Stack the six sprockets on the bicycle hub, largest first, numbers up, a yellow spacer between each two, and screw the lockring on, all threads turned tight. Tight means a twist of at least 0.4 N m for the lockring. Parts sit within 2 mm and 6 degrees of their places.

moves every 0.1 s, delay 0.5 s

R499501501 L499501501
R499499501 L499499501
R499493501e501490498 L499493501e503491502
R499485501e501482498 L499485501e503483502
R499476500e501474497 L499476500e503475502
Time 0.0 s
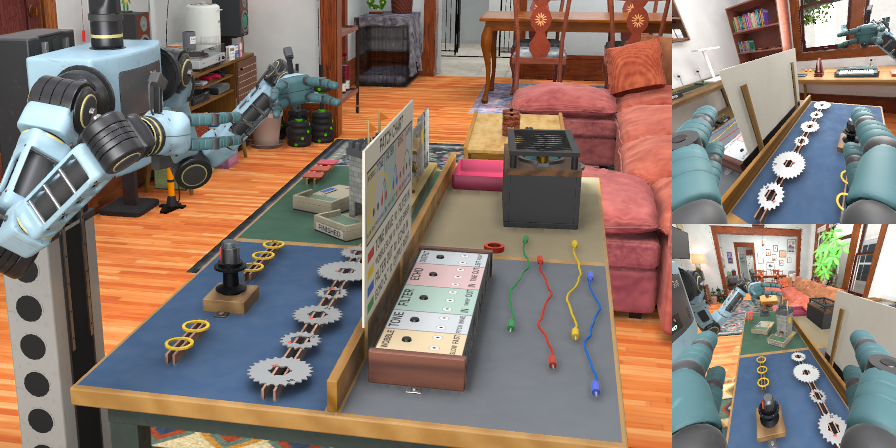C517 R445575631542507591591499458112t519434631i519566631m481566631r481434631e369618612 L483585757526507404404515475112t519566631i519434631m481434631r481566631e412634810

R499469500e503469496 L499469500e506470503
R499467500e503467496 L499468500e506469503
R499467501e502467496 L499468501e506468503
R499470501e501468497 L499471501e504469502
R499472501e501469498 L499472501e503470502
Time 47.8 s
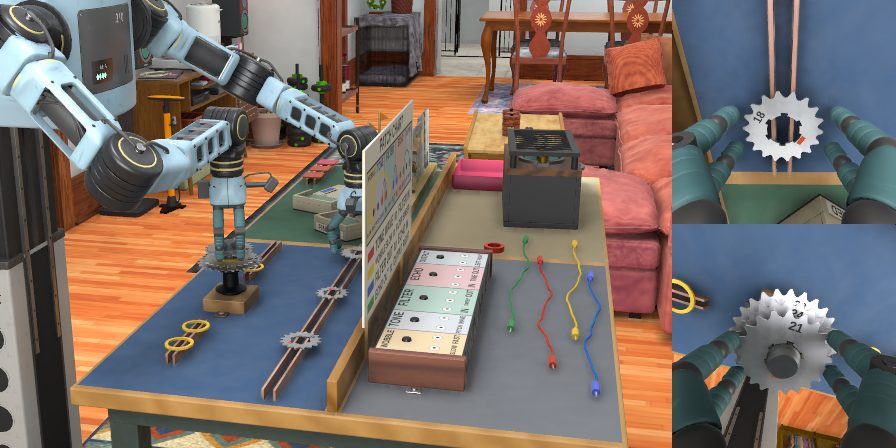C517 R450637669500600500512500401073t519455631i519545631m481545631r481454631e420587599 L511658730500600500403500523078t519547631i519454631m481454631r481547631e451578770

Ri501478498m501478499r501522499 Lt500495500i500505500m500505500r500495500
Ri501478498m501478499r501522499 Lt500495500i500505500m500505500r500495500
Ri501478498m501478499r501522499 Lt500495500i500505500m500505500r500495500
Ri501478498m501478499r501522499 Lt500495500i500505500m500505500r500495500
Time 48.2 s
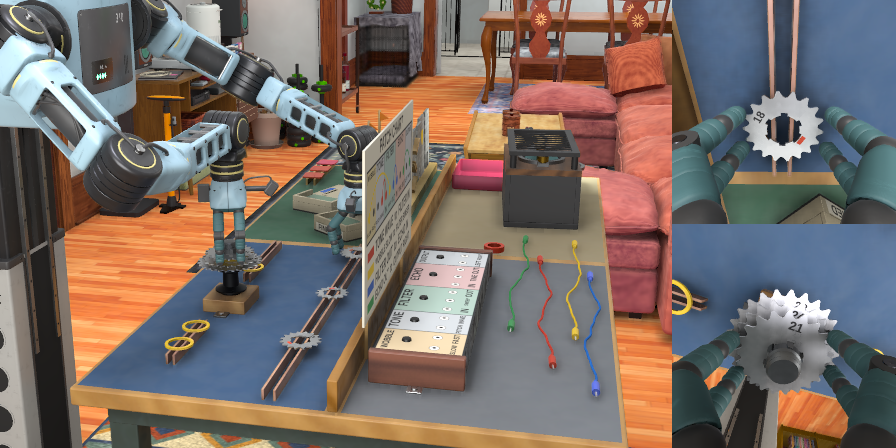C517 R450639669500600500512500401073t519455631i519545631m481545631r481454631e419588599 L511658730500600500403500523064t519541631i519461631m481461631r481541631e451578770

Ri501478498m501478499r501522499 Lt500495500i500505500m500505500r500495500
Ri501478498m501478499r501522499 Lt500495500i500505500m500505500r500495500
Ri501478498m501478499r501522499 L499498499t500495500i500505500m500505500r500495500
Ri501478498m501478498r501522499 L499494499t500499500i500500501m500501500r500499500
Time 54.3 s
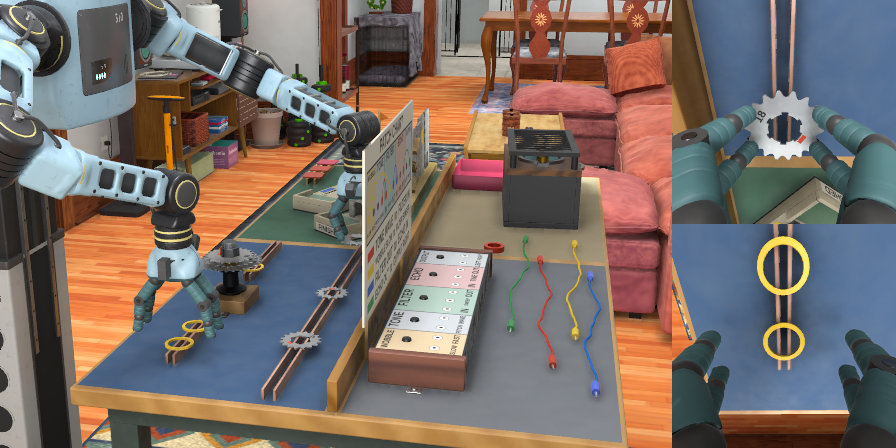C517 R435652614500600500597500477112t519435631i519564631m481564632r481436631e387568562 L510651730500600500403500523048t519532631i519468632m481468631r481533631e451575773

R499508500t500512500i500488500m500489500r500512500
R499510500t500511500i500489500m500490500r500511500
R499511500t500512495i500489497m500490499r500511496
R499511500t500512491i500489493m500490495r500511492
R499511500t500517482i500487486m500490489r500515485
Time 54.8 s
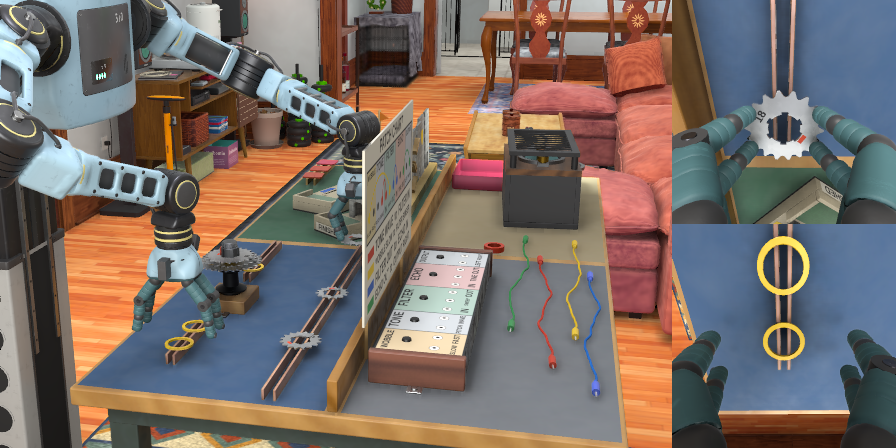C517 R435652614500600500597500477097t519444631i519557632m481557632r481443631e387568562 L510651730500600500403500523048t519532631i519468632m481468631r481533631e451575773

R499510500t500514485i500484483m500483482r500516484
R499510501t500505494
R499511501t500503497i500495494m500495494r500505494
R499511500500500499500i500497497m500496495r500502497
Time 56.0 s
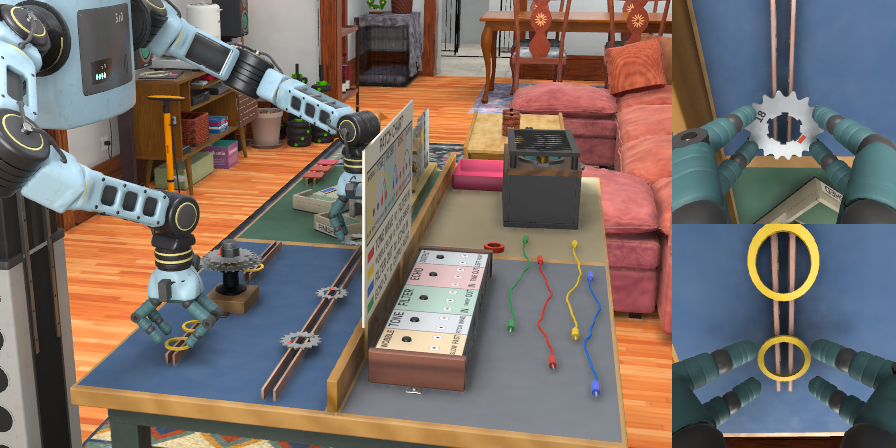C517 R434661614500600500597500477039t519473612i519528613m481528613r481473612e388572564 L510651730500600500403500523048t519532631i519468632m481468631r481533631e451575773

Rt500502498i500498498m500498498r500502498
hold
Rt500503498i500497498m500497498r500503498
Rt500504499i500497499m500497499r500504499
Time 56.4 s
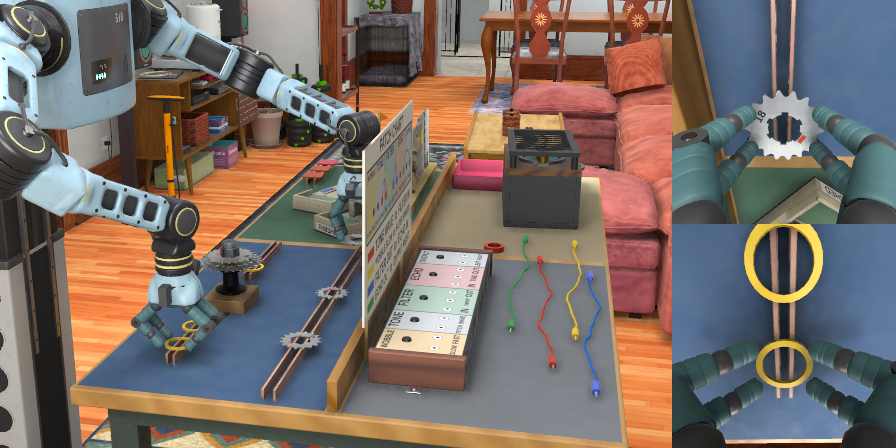C517 R434663614500600500597500477038t519473612i519527612m481527612r481473611e389573565 L510651730500600500403500523048t519532631i519468632m481468631r481533631e451575773

Rt500504499i500497499m500496499r500504499
Rt500505499i500496499m500496499r500505499
Rt500505500i500494500m500495500r500505500
Rt500505500i500495500m500495500r500505500
Rt500501500i500497500m500499500r500505500
Rt500501499i500497498m500497498r500502498
Rt500503497i500494496m500494496r500505496
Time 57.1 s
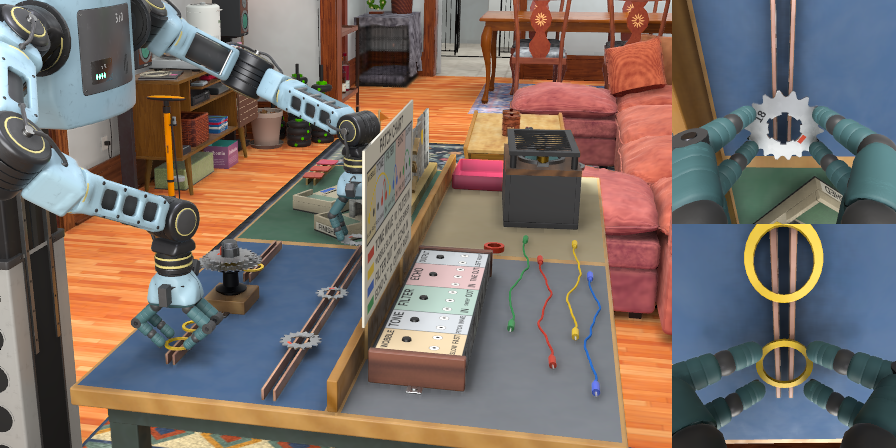C517 R434663614500600500597500477028t518478609i519523609m481523609r481478609e388573565 L510651730500600500403500523048t519532631i519468632m481468631r481533631e451575773

Rt500504497i500493495m500493495r500506495
hold
hold
R499500501
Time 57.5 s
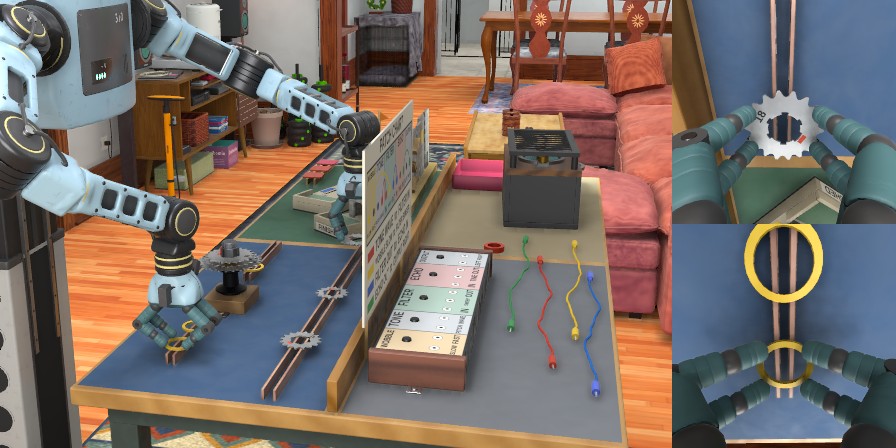C517 R434663614500600500597500477023t518481610i519521610m481521610r481481610e388573565 L510651730500600500403500523048t519532631i519468632m481468631r481533631e451575773

R499495500
R500487502
R502475508
R504466518
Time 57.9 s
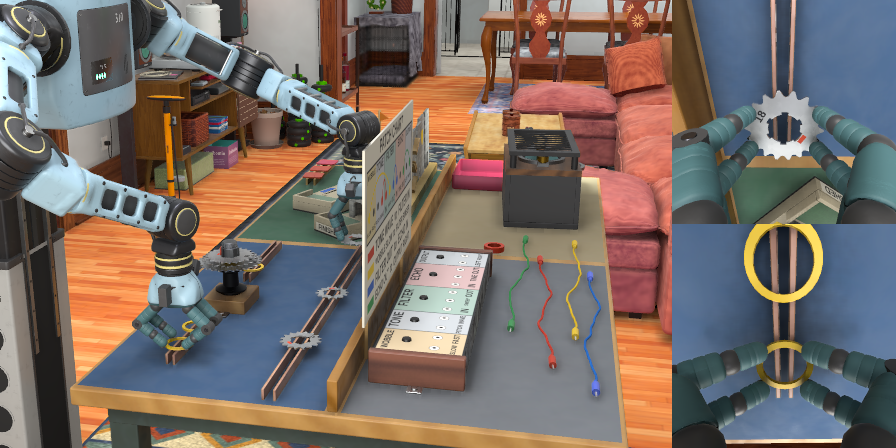C517 R434663614500600500597500477023t518481609i519520610m481521609r481480609e388573565 L510651730500600500403500523048t519532631i519468632m481468631r481533631e451575773

R508461531
R511460542
R514460550
R514461553
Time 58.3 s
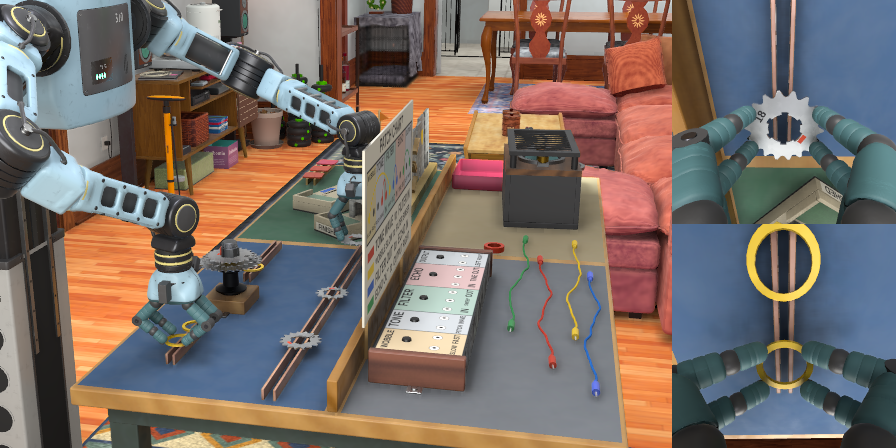C517 R435660615500600500597500477023t518481609i519520610m481521609r481480609e388572564 L510651730500600500403500523048t519532631i519468632m481468631r481533631e451575773

R515462555
R515466557
R516472560
R517480562
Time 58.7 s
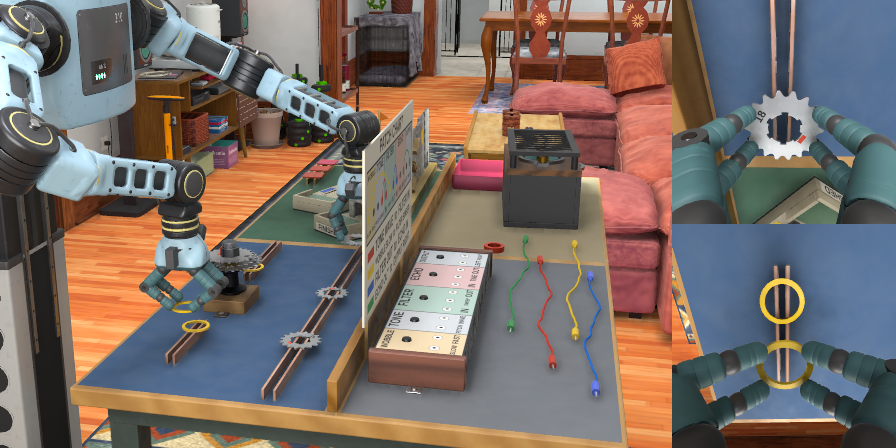C517 R438647626500600500597500477023t518481609i519520610m481521609r481480609e394572566 L510651730500600500403500523048t519532631i519468632m481468631r481533631e451575773

R517488564
R517496564
R514505554
R510512542
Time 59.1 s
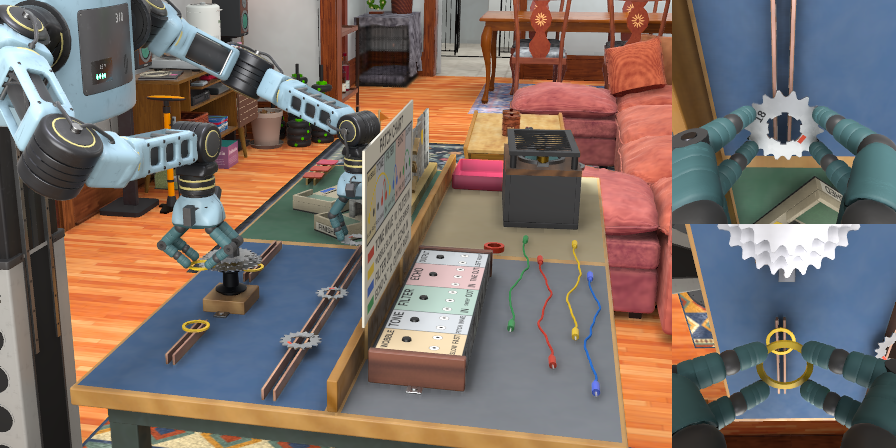C517 R443636644500600500597500477023t518481609i519520610m481521609r481480609e408576576 L510651730500600500403500523048t519532631i519468632m481468631r481533631e451575773

R506512524
R502508512
R500504503
hold
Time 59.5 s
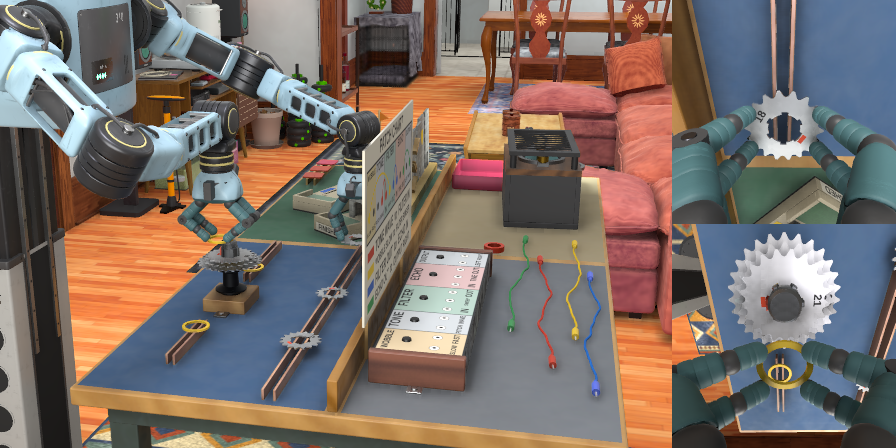C517 R448633661500600499597500477023t518481609i519520610m481521609r481480609e419579588 L510651730500600500403500523048t519532631i519468632m481468631r481533631e451575773

hold
hold
hold
hold
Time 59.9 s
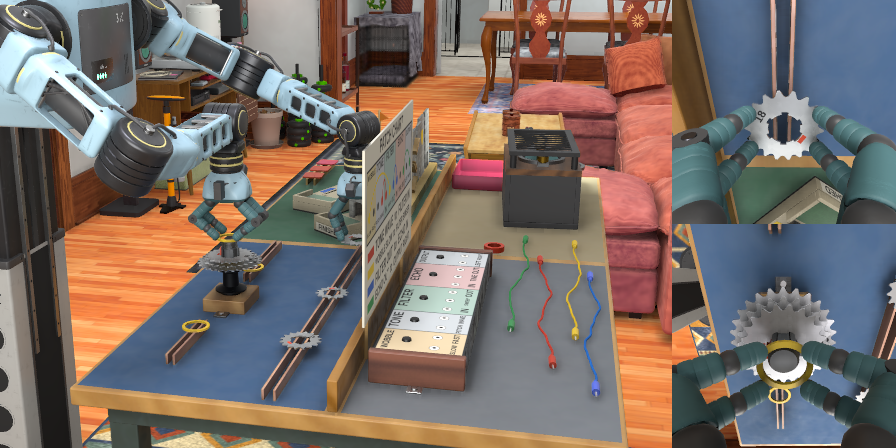C517 R450636670500600499597500477023t518481609i519520610m481521609r481480609e424581598 L510651730500600500403500523048t519532631i519468632m481468631r481533631e451575773

R498501498
hold
hold
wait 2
R499506499
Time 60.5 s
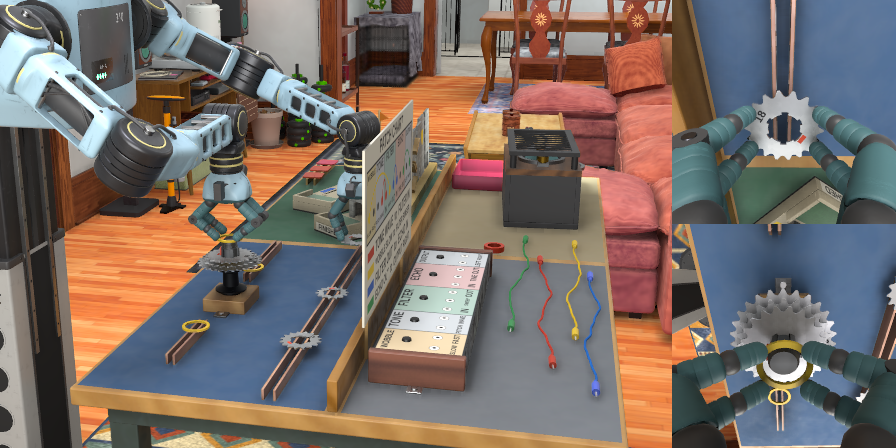C517 R450636670500600500597500477023t518481609i519520610m481521609r481480609e424581598 L510651730500600500403500523048t519532631i519468632m481468631r481533631e451575773

R498511499500500501500
R498515499
R498516499
R499512499
hold
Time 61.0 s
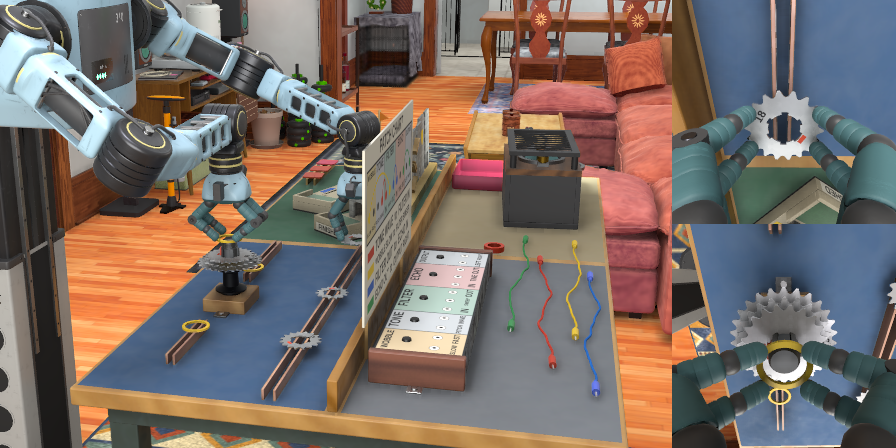C517 R450636669500600500597500477023t518481609i519520610m481521609r481480609e424581598 L510651730500600500403500523048t519532631i519468632m481468631r481533631e451575773

hold
hold
hold
R499506499
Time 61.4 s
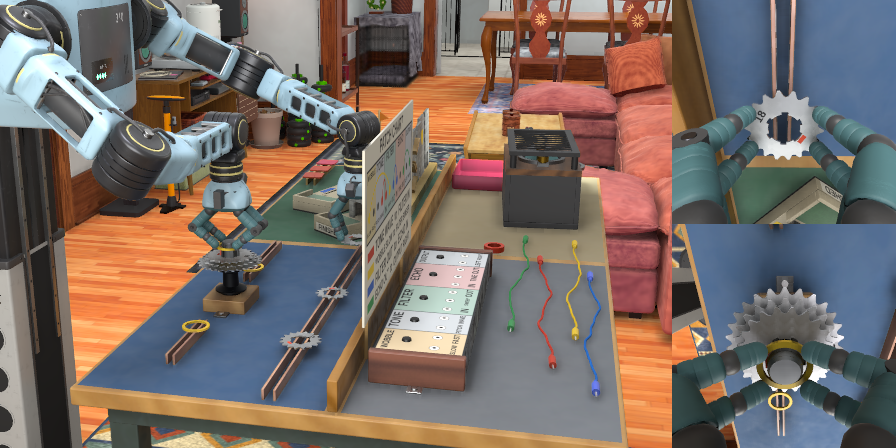C517 R450640669499600500597501477023t518481609i519520609m481521609r481480609e423583598 L510651730500600500403500523048t519532631i519468632m481468631r481533631e451575773

R499510499
R499511499
hold
hold
hold
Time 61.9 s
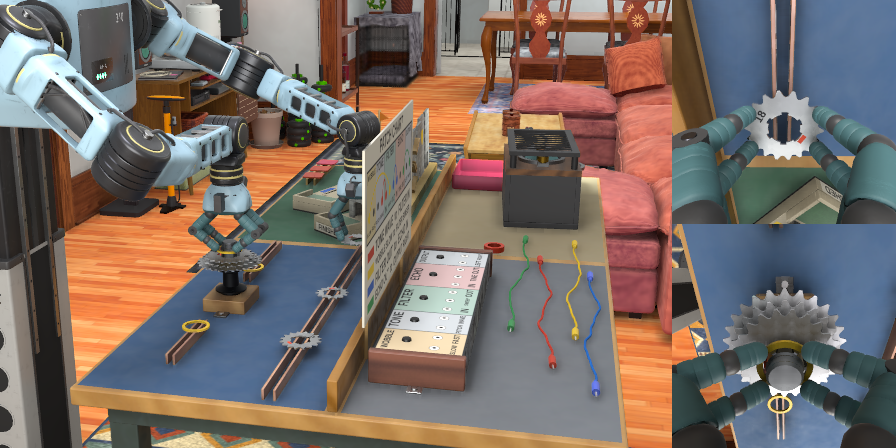C517 R450641669499600500597501477023t518481609i519520609m481521609r481480609e423583598 L510651730500600500403500523048t519532631i519468632m481468631r481533631e451575773

Rt500503499i500495497m500495498r500505497
R499501499t500501499i500498499m500498499r500502499
R499500499t500499500i500501500m500501500r500499500
R499496499t500497500i500503500m500503500r500496500
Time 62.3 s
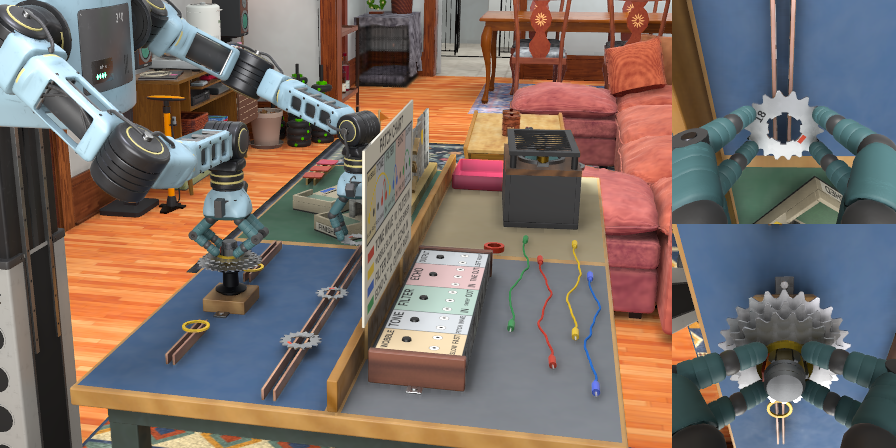C517 R450644669499600500597500477023t518481609i519520609m481521609r481480609e422583598 L510651730500600500403500523048t519532631i519468632m481468631r481533631e451575773

R499484499500504500500t500495501i500505501m500505501r500495501
R498472499500508500500t500493502i500506502m500506502r500493502
R496468493500514500500t500495502m500504502r500495502
R494472486500519500500 L497499498
R492483478500523500500t500499501i500501501r500499501 L490495490500497500500
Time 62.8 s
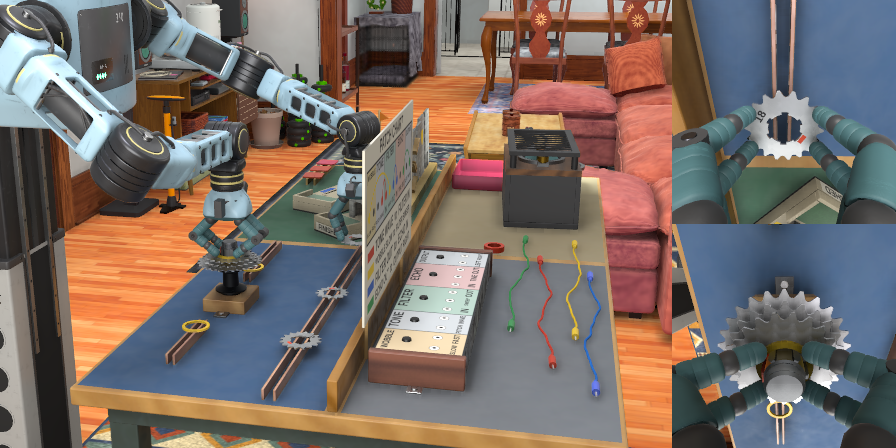C517 R450644669499600500597501477025t518480609i519521609m481521609r481480609e422583598 L510651730500600500403500523048t519532631i519468632m481468631r481533631e451575773

R491492473500524500500 L480489480500495500500
R490499471500525500500 L469482469500492500500
R489501470500525500500 L461477462500490500500
R489502470500526500500 L456474457500488500500
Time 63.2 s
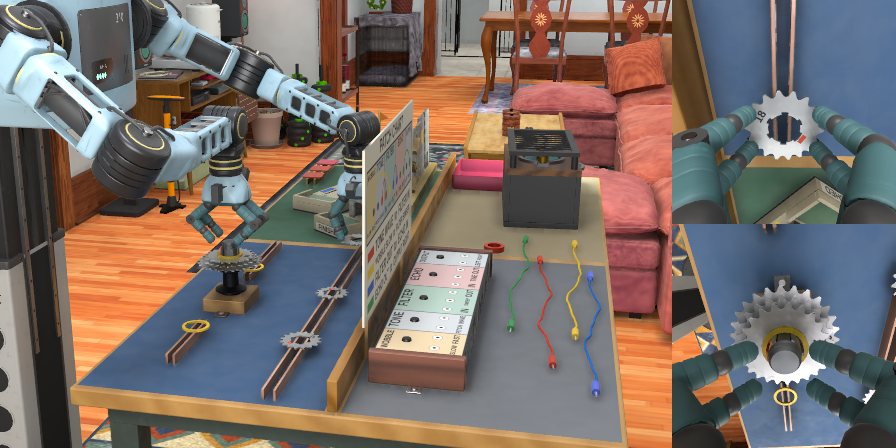C517 R450636669500600500595500468037t518474611i519526611m481527611r481473611e423582597 L510651730500600500403500523048t519532631i519468632m481468631r481533631e451575773

R489503470499526500500e477502478 L454473455500488500500e500504497
R490503470499526500500 L453473454500488500500
R490504470499526500500 L453472453500488500500
R490505471500526500500 L453473453500487500500
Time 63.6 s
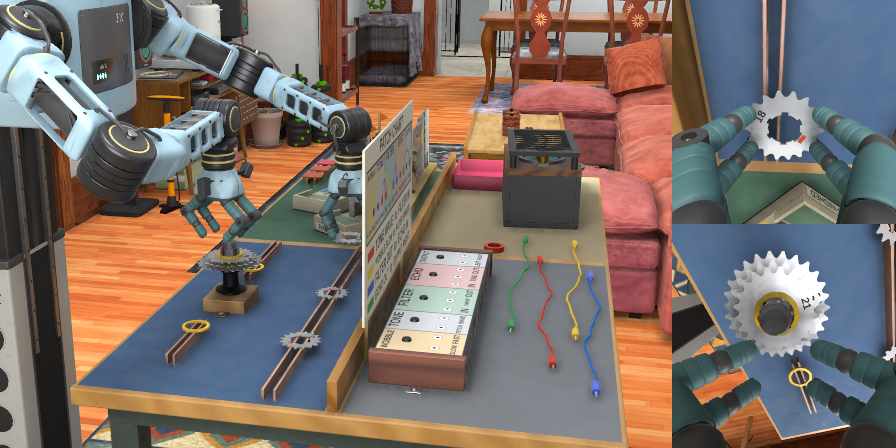C517 R447632661500600500583500445038t518473611i519527612m481527611r481473612e419581590 L505647724500600500402500517048t519532631i519468632m481468631r481533631e450575774

R491508473500526500500 L453473453500487501500
R491511475500525500500 L452476453500487501500
R492514478499525500500 L451479453500488501500
R492517480499525500500 L450485452500488500500
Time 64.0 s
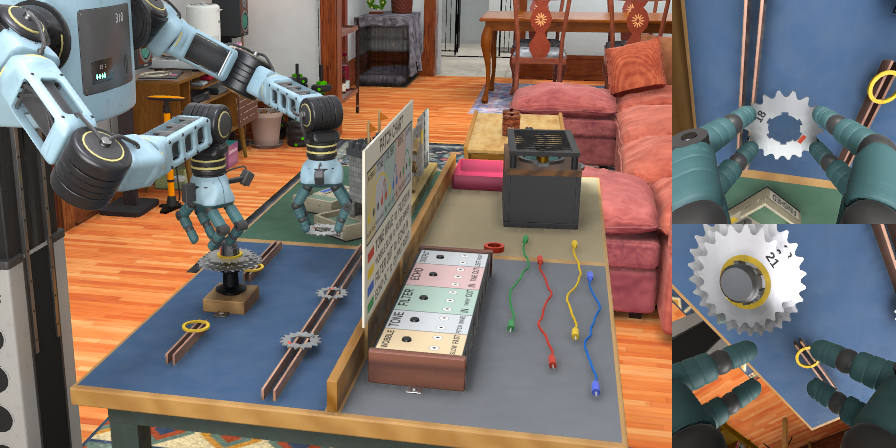C517 R444633651500600500564500424038t518473611i519527612m481527611r481473612e412582583 L491638710501600500400501504048t519532631i519468632m481468631r481533631e450576775

R493519482500526500500 L450490451500488500500
R494522484500526500500 L450495451499487500500e507510455
R494525485500526500500 L451499452499487501500e506509454
R495527486500525500500 L458506459499489500500e502509460
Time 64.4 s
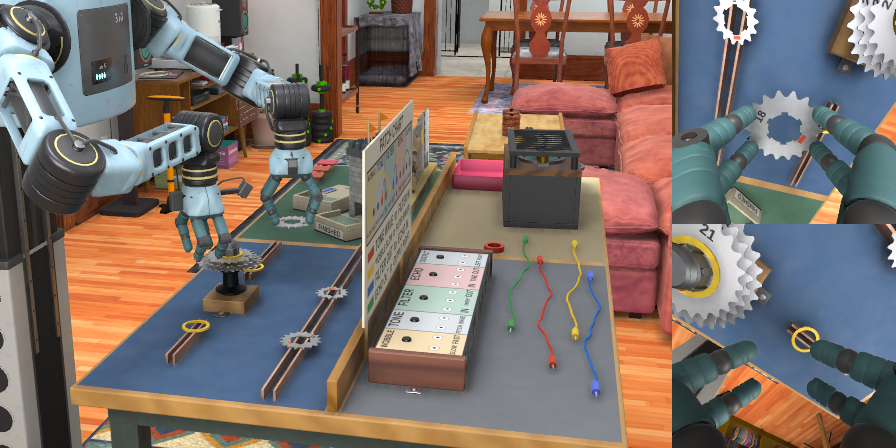C517 R441636642500600500537500407038t518473611i519527612m481527611r481473612e402581576 L474629693500600500401500489048t519532631i519468632m481468631r481533631e452579766

R495528488500525500500 L467512469500492500500
R496526489500523500500 L479512482500495500500
R496523492499520500500
R497516494499514500500 L496504498
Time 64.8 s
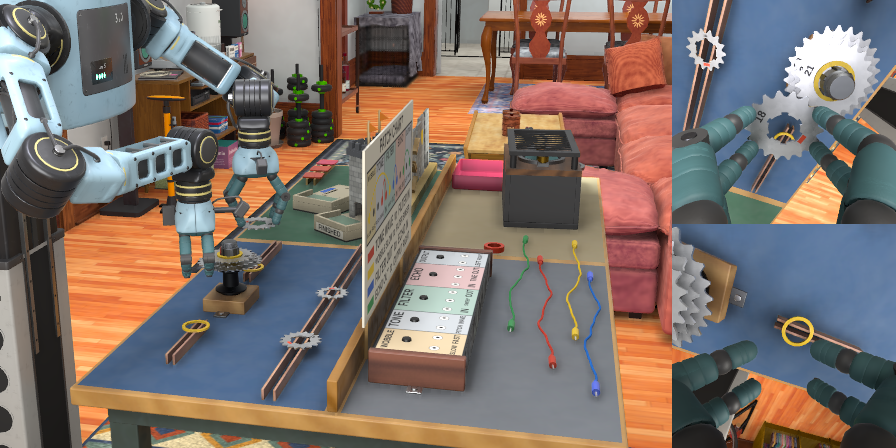C517 R440642636500600500510500400038t518473611i519527612m481527611r481473612e397582573 L459627677501600500403501475048t519532631i519468632m481468631r481533631e454583753

hold
hold
hold
hold
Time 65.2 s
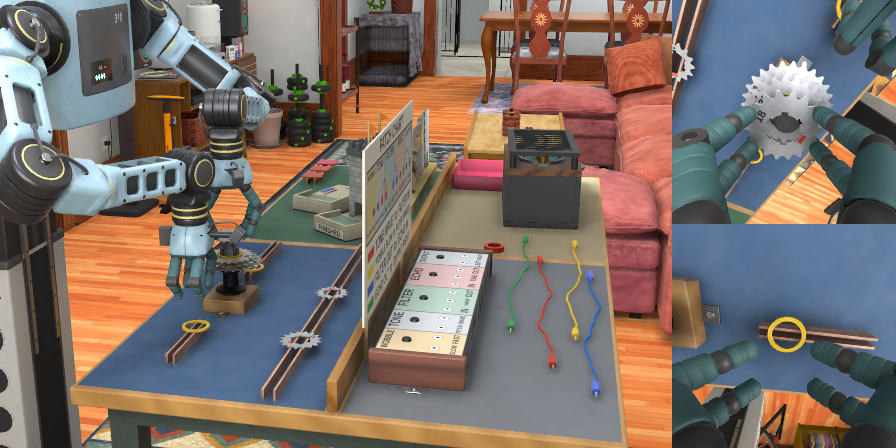C517 R438650632499600500484500401038t518473611i519527612m481527611r481473612e392584573 L450630669501600501405501468048t519532631i519468632m481468631r481533631e453586745

hold
hold
R500501502 L500501502
R500500503
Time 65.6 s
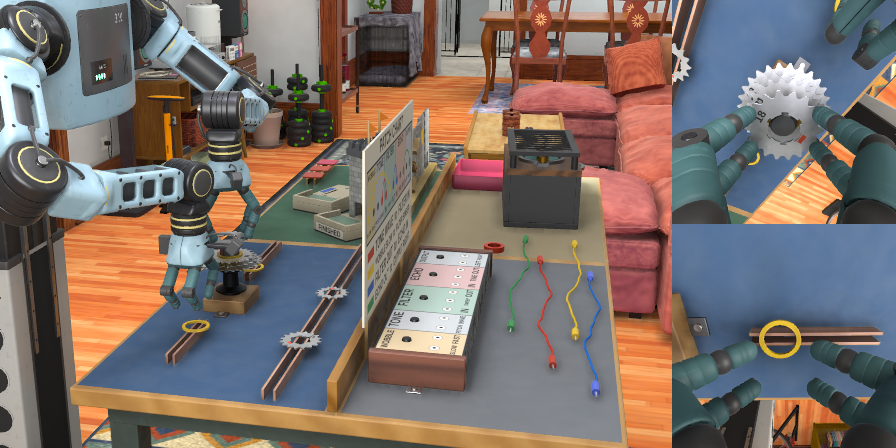C517 R438652631499600500477500403038t518473611i519527612m481527611r481473612e391585573 L450630669500600500405500468048t519532631i519468632m481468631r481533631e453587744

L500501502
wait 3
R500510501 L499506501
R501519502500500499500 L499510501
R502527502 L499513501
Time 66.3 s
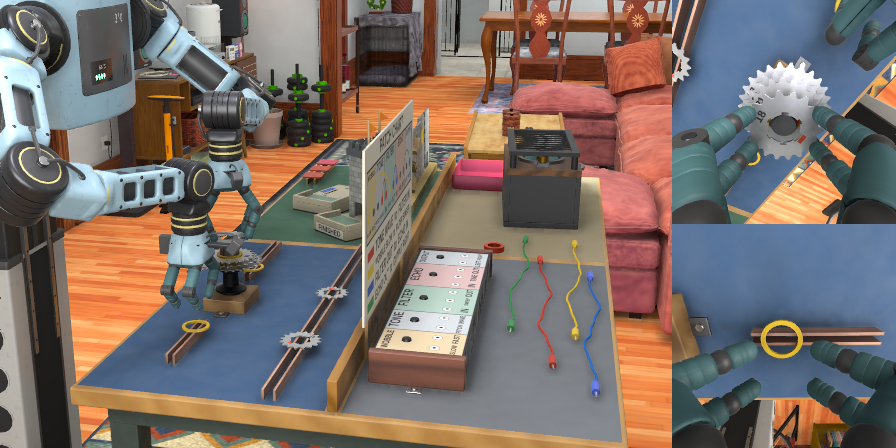C517 R438652632499600500477500403038t518473611i519527612m481527611r481473612e392585573 L451630669500600500405500468048t519532631i519468632m481468631r481533631e453586745

R501528502 L499512501
R501524501 L499509501
R500519501
R499512501 L499503501
L499503501
